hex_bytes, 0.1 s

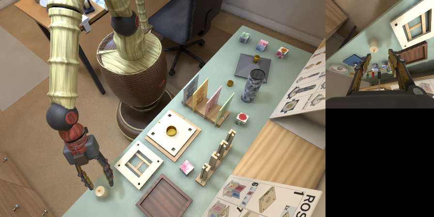R -284 742 164, 14 89 -44, 95 0 30, 58. Camera 848, -8 86 51, 100 9 0

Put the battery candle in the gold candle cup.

7E77B282C8037DE80B903
